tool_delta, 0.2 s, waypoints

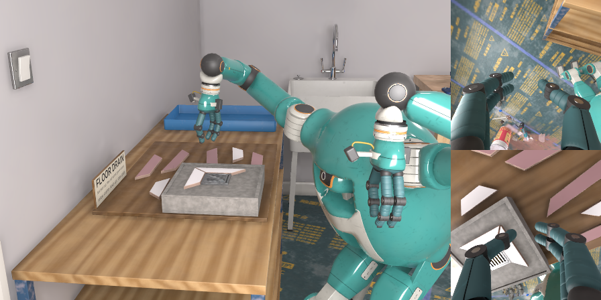R -70 476 1597, -11 99 1, 56 5 83, 30, tips 0 -24 145, 12 23 146, -12 23 147. L 288 429 899, -8 99 -13, -9 12 99, 39, tips 0 29 145, 12 -28 147, -12 -28 147. Base. Camera 628, -1 31 95, 100 2 0

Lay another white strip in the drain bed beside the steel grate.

R521516489501503513499t500500500i500500500m500500500 L500500500500500500499t500501501i500501499m500499500 B500500501
